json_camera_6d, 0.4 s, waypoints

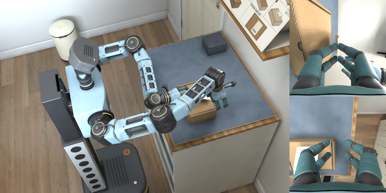R 364 32 1535, 26 56 79, 26 75 -61, 36, tips 18 -26 131, 19 26 131, -19 26 131, -19 -26 131. L 233 -13 1596, 89 -16 44, 23 -67 -71, 0, tips 18 6 130, 19 -5 130, -19 -5 130, -19 5 130. Base. Camera 1422, -10 -61 -78
{"right": {"position": [0.364, 0.032, 1.535], "rotation": [0.930, -0.364, -0.051, 0.258, 0.746, -0.614], "gripper": 0.036, "thumb": [0.018, -0.026, 0.131], "index": [0.019, 0.026, 0.131], "middle": [-0.019, 0.026, 0.131], "ring": [-0.019, -0.026, 0.131]}, "left": {"position": [0.233, -0.013, 1.596], "rotation": [-0.404, -0.729, 0.553, 0.231, -0.666, -0.710], "gripper": 0.000, "thumb": [0.018, 0.006, 0.130], "index": [0.019, -0.005, 0.130], "middle": [-0.019, -0.005, 0.130], "ring": [-0.019, 0.005, 0.130]}, "base": [0.000, 0.000, 0.000]}

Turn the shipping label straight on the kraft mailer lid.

{"right": {"position": [0.355, 0.015, 1.554], "rotation": [0.930, -0.364, -0.051, 0.258, 0.746, -0.614], "gripper": 0.035, "thumb": [0.018, -0.026, 0.131], "index": [0.019, 0.026, 0.131], "middle": [-0.019, 0.026, 0.131], "ring": [-0.019, -0.026, 0.131]}, "left": {"position": [0.233, -0.007, 1.608], "rotation": [-0.394, -0.709, 0.584, 0.187, -0.684, -0.705], "gripper": 0.000, "thumb": [0.018, -0.013, 0.119], "index": [0.019, 0.024, 0.110], "middle": [-0.019, 0.021, 0.113], "ring": [-0.019, -0.021, 0.113]}, "base": [0.000, 0.000, 0.000]}
